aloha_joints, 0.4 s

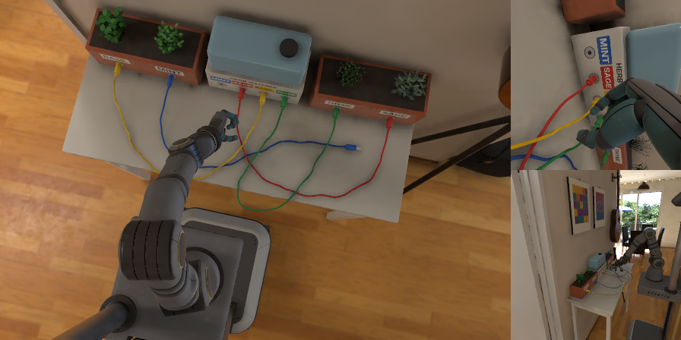R joints -21 13 -9 137 73 -29 -87, 447 -17 94, 8 -54 -84, 99 14 0, 16, tips 12 20 104, 13 59 106, 5 36 62. Torso joints 580. Base. Camera 209 -103 1138, 14 1 -99, 21 -98 2
[-0.369, 0.223, -0.154, 2.392, 1.274, -0.506, -1.516, 0.19, 0.012, 0.020, 0.104, 0.013, 0.059, 0.106, 0.005, 0.036, 0.062, 0.580, 0.000, 0.000, 0.000]

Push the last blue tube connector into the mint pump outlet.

[-0.095, 0.222, -0.264, 2.346, 0.760, -0.303, -1.298, 0.20, 0.013, 0.020, 0.104, 0.013, 0.059, 0.105, 0.005, 0.036, 0.062, 0.580, 0.000, 0.000, 0.000]
